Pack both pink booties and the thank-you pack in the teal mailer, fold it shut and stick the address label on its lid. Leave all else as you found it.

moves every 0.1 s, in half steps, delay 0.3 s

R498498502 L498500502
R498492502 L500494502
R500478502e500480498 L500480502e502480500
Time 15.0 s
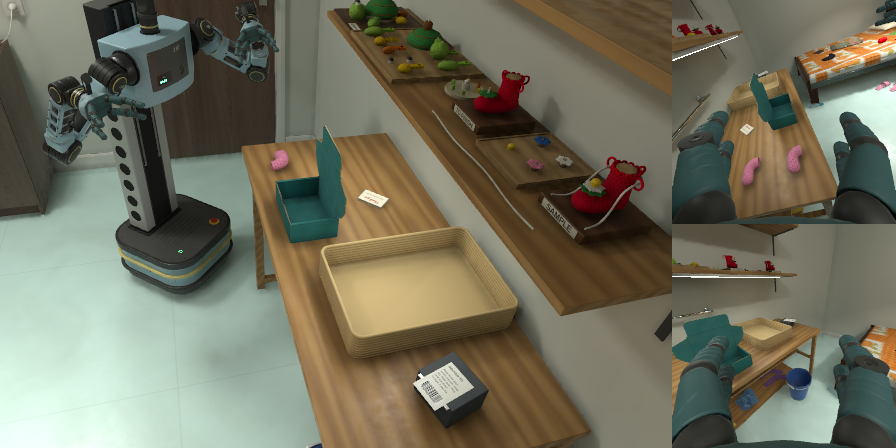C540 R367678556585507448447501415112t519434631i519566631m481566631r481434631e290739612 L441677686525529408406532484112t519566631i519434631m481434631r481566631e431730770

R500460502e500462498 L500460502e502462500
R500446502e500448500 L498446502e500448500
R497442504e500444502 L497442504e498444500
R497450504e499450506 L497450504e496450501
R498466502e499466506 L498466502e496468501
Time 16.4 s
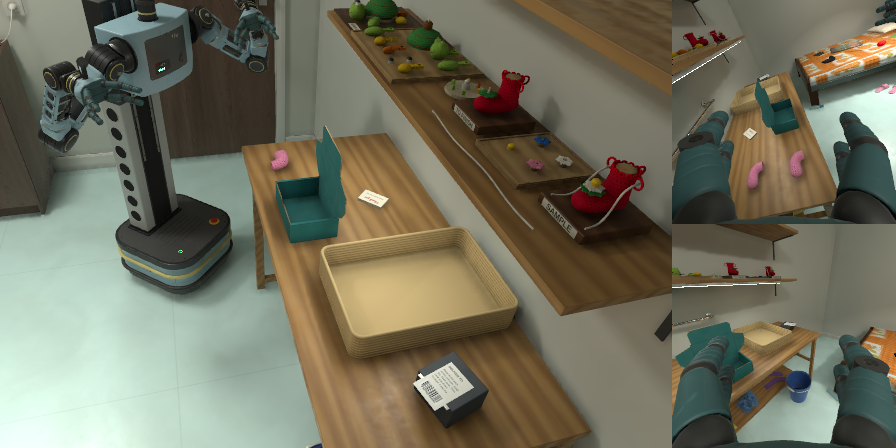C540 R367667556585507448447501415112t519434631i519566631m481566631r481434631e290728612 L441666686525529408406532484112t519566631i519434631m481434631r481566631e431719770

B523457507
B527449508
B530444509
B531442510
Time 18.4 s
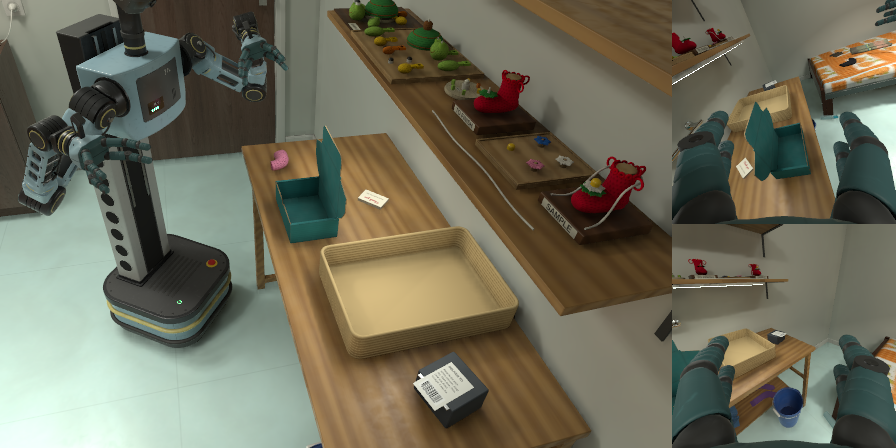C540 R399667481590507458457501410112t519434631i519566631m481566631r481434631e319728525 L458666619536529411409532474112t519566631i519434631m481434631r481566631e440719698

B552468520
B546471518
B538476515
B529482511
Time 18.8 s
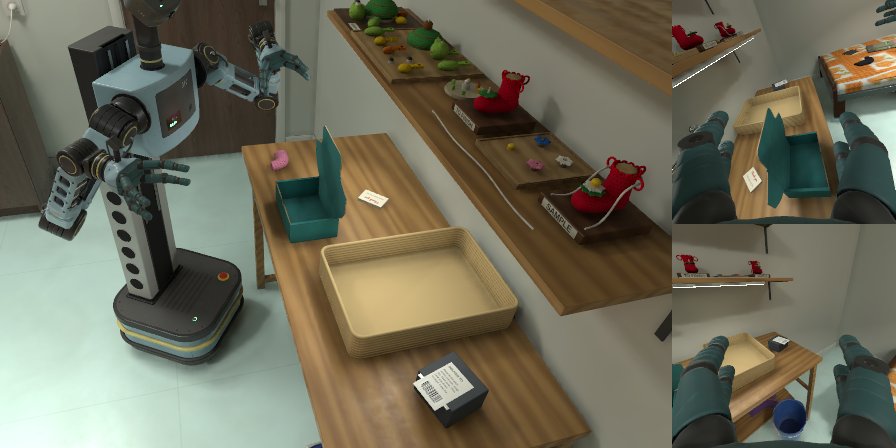C540 R427667463593507464463501407112t519434631i519566631m481566631r481434631e343728502 L477666604541529414411532468112t519566631i519434631m481434631r481566631e453719683

B518489507
B508495503
hold
hold
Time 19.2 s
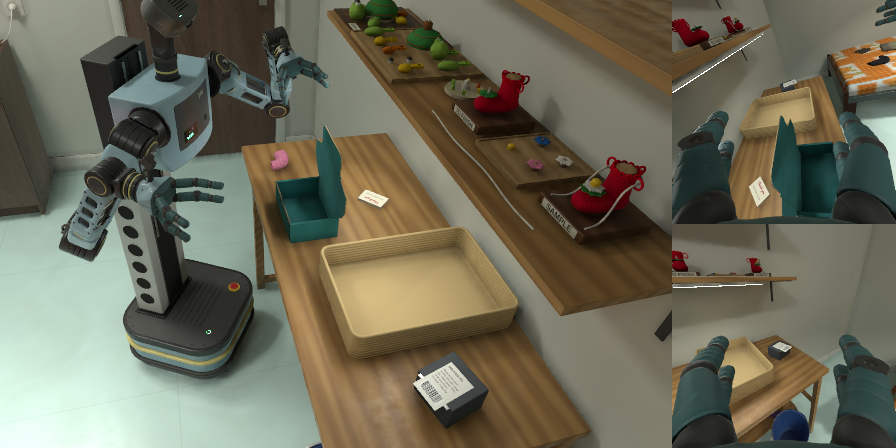C540 R444667452594507467467501406112t519434631i519566631m481566631r481434631e357728490 L488666595545529415412532465112t519566631i519434631m481434631r481566631e460719675

hold
hold
hold
hold
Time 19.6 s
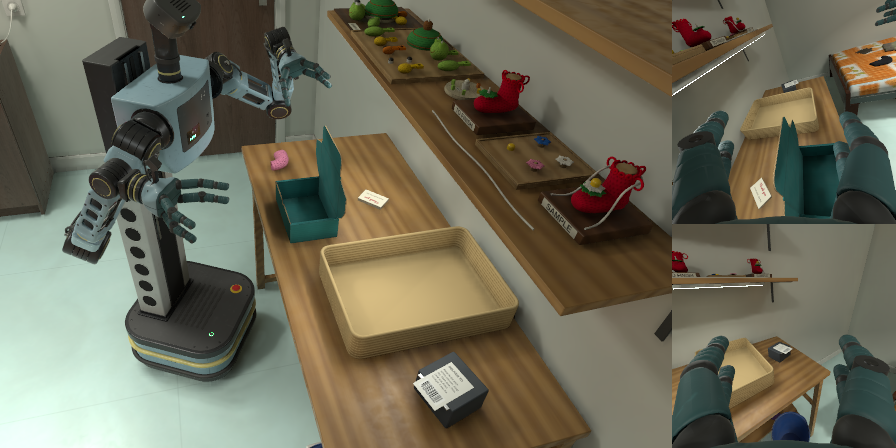C540 R444667452594507467467501405112t519434631i519566631m481566631r481434631e357728490 L488666596545529415412532464112t519566631i519434631m481434631r481566631e460719674

hold
hold
hold
L501502504t500499500i500501500m500501500r500499500
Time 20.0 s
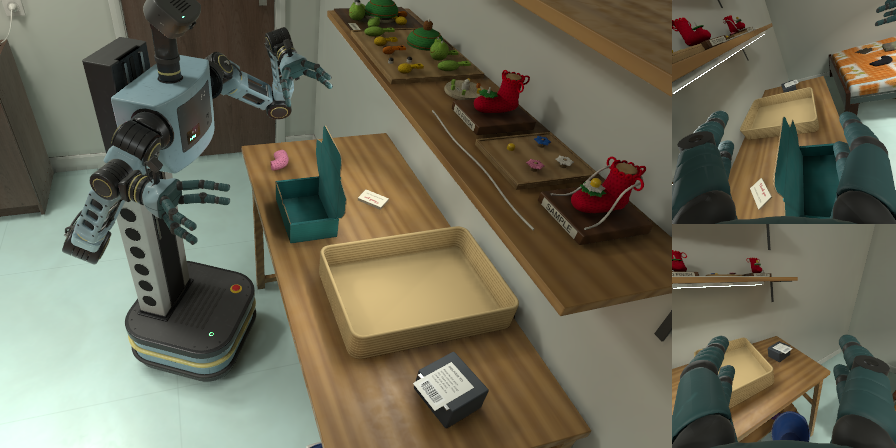C540 R445667452594507467467501405112t519434631i519566631m481566631r481434631e357728489 L489666595545529415412532464112t519566631i519434631m481434631r481566631e460719674

L515512519503494507500t500489500i500511500m500511500r500489500
L533526538506488511500t500496501i500506502m500506502r500494502
L552544559509480520500t500497500i500503500m500503500r500497500
L567558573512476524500t500496499i500503499m500503499r500497499
